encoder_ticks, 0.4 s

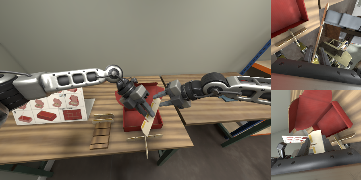R joints 90 75 -101 132 -97 36 -91, 394 -151 212, 37 60 -71, -38 -60 -71, 41. L joints 83 22 -90 101 -61 58 -144, 324 -87 216, -39 -59 -70, -37 -60 71, 24. Torso joints 476. Base. Head -6 42. Camera 123 -9 536, 74 -8 -67, -11 -99 0
3069,2902,897,3548,946,2463,1012,41,2989,2298,1022,3196,1349,2712,406,24,476,0,0,2048,1974,2525

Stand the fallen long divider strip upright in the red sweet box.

3069,2903,897,3548,947,2463,1011,37,2988,2297,1020,3198,1346,2708,409,0,476,0,0,2048,1975,2525
